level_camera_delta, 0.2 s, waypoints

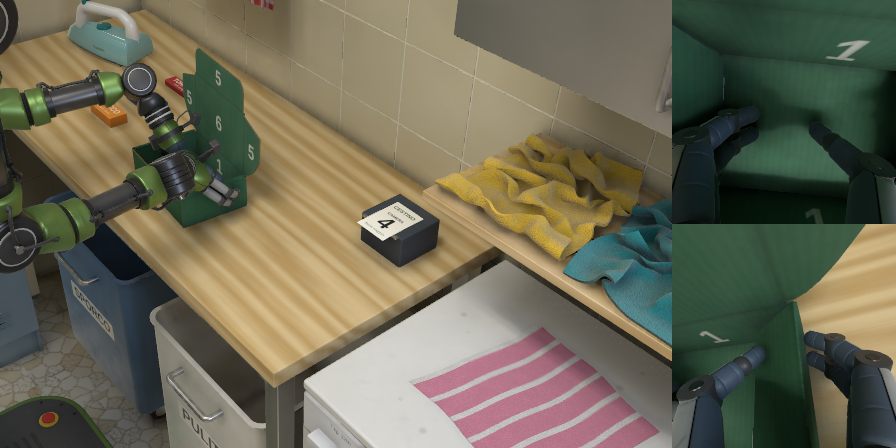R -204 1048 1503, 53 68 51, 57 16 -81, 39, tips 0 -27 144, 12 28 146, -12 30 146. L -310 1080 1600, 19 97 18, 58 4 -81, 50, tips 0 34 145, 12 -33 147, -12 -33 147. Base. Camera 1102, 2 60 80, 100 -3 0

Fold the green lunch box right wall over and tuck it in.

R501506499489500493489t500506499i500495499m500494499 L499507500500500500503t500503500i500500500m500498501 B500500500
